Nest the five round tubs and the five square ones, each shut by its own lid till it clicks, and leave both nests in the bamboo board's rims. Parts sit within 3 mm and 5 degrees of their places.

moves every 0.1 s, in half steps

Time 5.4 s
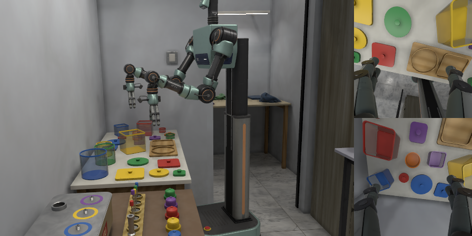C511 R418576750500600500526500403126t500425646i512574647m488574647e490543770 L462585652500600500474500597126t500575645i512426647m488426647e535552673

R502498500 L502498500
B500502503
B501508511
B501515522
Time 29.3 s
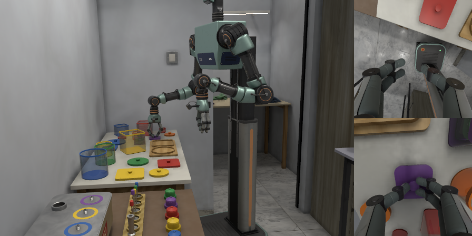C511 R455629752500600500400500493010t500486643i512514645m488512644e529552775 L525589613500600500468500595031t500524646i512477647m488477647e600551628

R498470498500500500500
R493450489500498502500
R487436475500496502500
R473434459500496502500
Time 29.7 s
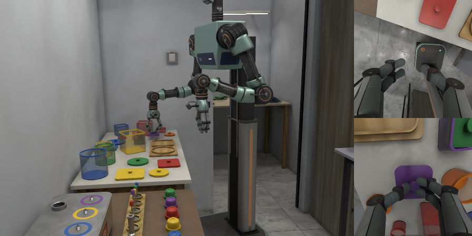C511 R453620749499600500400499492010t500487643i512514645m488512645e528551776 L525589613500600500468500595031t500524646i512477647m488477647e600551628

R463442444500496502500
R456456434500496502500
R454472435500496502500i500477489
R466484449500498502500
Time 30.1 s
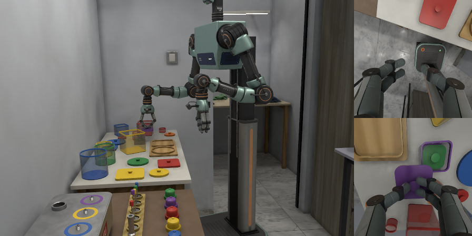C511 R444610736497600500401497489010t500487643i512514645m488512645e520555763 L525589613500600500468500595031t500524646i512477647m488477647e600551628

R478490464498498502500
R492496483
R500498496
hold
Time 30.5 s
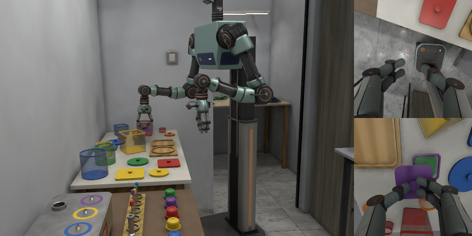C511 R440609731497600499401497488010t500487643i512514645m488512645e517555757 L525589613500600500468500595031t500524646i512477647m488477647e600551628

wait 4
R502498500
hold
hold
R484498486500498500500
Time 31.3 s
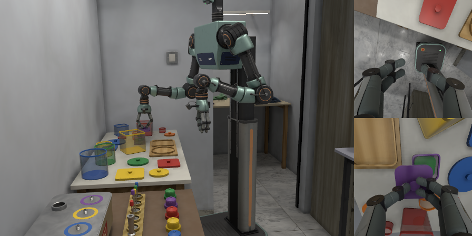C511 R440609731497600499401496488010t500487643i512514645m488512645e517555757 L525589613500600500468500595031t500524646i512477647m488477647e600551628

R469502471498496500500
R466516470498496500500
R473530477498496500500t500525486i500476488
R485530488
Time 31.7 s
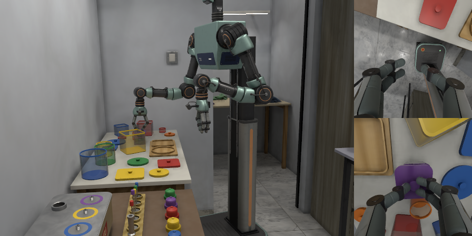C511 R434612725497600498401497486010t500487643i512514645m488512645e511555750 L525589613500600500468500595031t500524646i512477647m488477647e600551628

R496524496
R502518502
R502516502
R502508500
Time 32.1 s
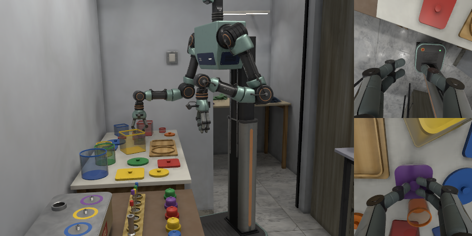C511 R432618724497600498401496485010t500487643i512514645m488512645e510555749 L525589613500600500468500595031t500524646i512477647m488477647e600551628

hold
hold
hold
R502506502
R502512502
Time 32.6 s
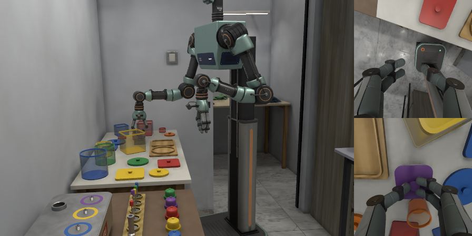C511 R432618724497600497401496485010t500487643i512514645m488512645e510555749 L525589613500600500468500595031t500524646i512477647m488477647e600551628

R502516502
R502520502
R502524500
R502528500t500526486i500478490m500480491
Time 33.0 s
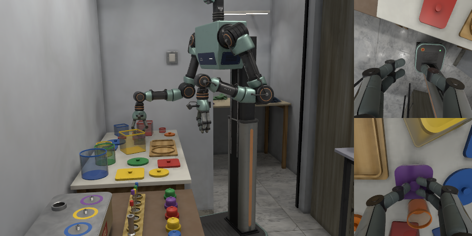C511 R432619724496600498401496485010t500487643i512514645m488512645e510554749 L526589613500600500468500595031t500524646i512477647m488477647e600551628

hold
R502528502
hold
hold
R502514502
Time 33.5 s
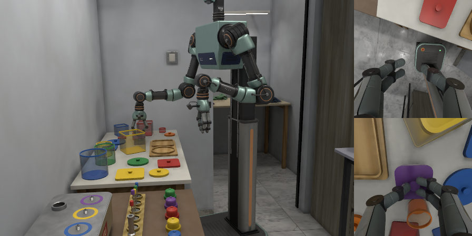C511 R432619724496600498401496485010t500487643i512514645m488512645e510554749 L526589613500600500468500595031t500524646i512477647m488477647e600551628

R502502502
R500490502
R500478502500498500500
R499460506500496500500
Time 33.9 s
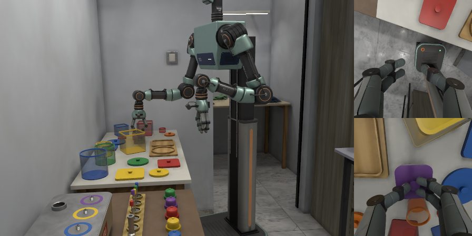C511 R432616724497600498401497484009t500487643i512515646m488512645e510555749 L524589613500600500468500595031t500524646i512477647m488477647e600551628

R495446511500494502500
R486440520498492502500
R479440529498490500500
R472442535500490500500
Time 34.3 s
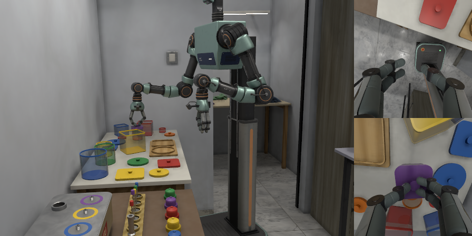C511 R428603729496600497403495478009t500487643i512515646m488512645e507553754 L525589613500600500468500595031t500524646i512477647m488477647e600551628

R468448542500492500500
R467454546500490502500
R467458546500490502500
R465460546500492500500
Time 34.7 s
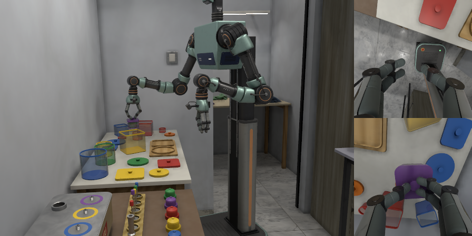C511 R421594738495600497404495471009t500487643i512515646m488512645e499549763 L525589613500600500468500595031t500524646i512477647m488477647e600551628

R465462548500492500500
R463464548498490500500
R463462548498490502500
R463460548500490502500
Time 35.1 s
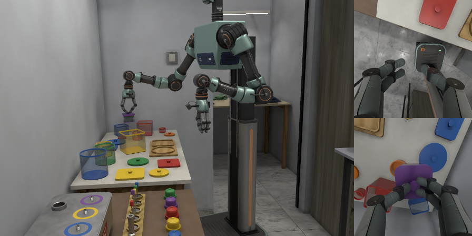C511 R412585750495600495407494464009t500487643i512515646m488512645e491542771 L525589613500600500468500595031t500524646i512477647m488477647e600551628

R465462546500490502500
R463460548500492502500
R465462548500492502500
R465462546500490502500
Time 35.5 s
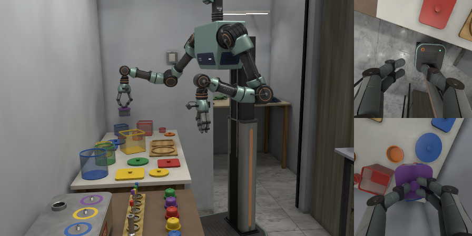C511 R403577761495600495410493457009t500487643i512515646m488512645e484535776 L525589613500600500468500595031t500524646i512477647m488477647e600551628

R465462546500490502500
R465460546500490502500
R465462548500490502500
R463462548502490502500
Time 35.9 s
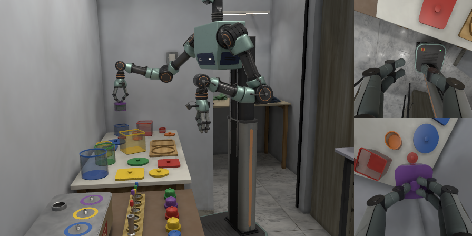C511 R395569772494600494413492451009t500487643i512515646m488512645e477527779 L525589613500600500468500595031t500524646i512477647m488477647e600551628

R465462546502492502500
R468464542500492502500
R472466537500492502500
R479472531
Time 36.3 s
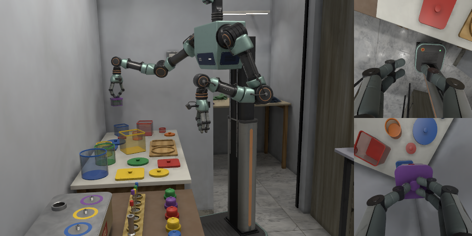C511 R388562781494600494417492446009t500487643i512515646m488512645e470519778 L525589613500600500468500595031t500524646i512477647m488477647e600551628

R486482520500496500500
R495488509
hold
hold
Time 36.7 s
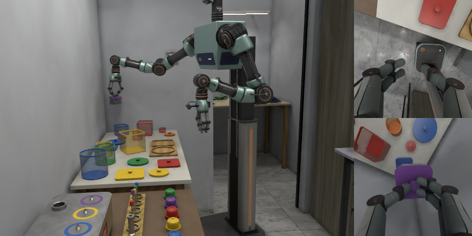C511 R386561783494600494417492444009t500487643i512515646m488512645e468515778 L525589613500600500468500595031t500524646i512477647m488477647e600551628

R504498500
hold
R502504500e500506498 L502506500e498508500
R502516498e498520498 L502520500e498520500
R504530498e500534498 L502532498e498536498
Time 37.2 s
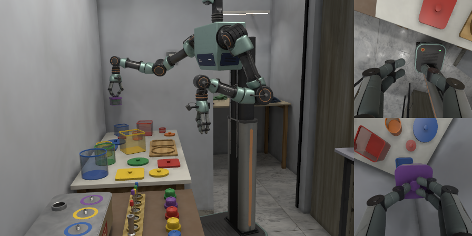C511 R386563783494600494417492444009t500487643i512515646m488512645e468517777 L525591613500600500468500595031t500524646i512477647m488477647e600553628

R504542498e500542498 L502542498e498542500
R502550500e500544498 L502552500e500542504
R502544500e500542498 L504548500e500540504
R504540500e500542498 L504544500e500540500
